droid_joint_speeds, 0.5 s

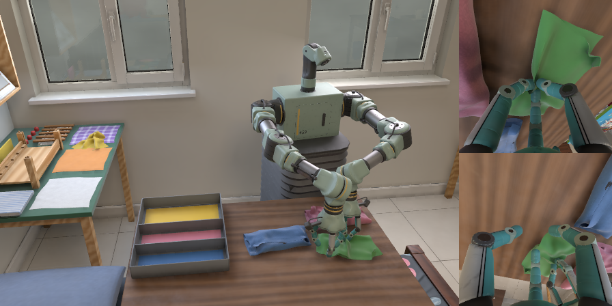R joints 93 12 -101 39 -113 104 13, 671 -172 85, 0 0 -100, -95 32 0, 50, tips 0 -33 146, 29 17 147, -28 16 147. L joints 92 4 -107 77 -120 80 96, 575 -49 26, 23 -5 -97, 73 67 14, 4, tips 0 10 147, 6 -4 147, -11 -6 147. Torso joints 239. Base. Camera 1580 -696 973, -86 18 -47, 22 98 -2

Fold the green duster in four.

[0.00, 0.00, 0.00, 0.00, 0.00, 0.01, -0.01, 0.65, 0.000, 0.000, 0.000, 0.000, 0.000, 0.000, 0.000, 0.000, 0.000, 0.02, 0.11, -0.11, 0.44, -0.59, -0.13, 0.66, 1.00, 0.000, 0.000, 0.000, 0.000, 0.000, 0.000, 0.000, 0.000, 0.000, -0.003, 0.000, 0.000, 0.000]
